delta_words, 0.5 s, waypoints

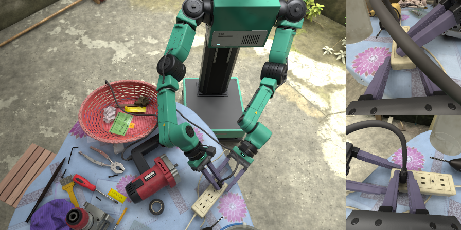R 164 891 251, 57 61 -55, -66 -6 -75, 15. L 178 916 262, -63 35 -69, -74 0 67, 51. Camera 936, 0 86 51, 100 0 0

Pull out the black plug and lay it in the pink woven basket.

R up 27 near 1 tipaway 0 close 15 L down 8 near 1 tipaway 1 tipright 1 close 10
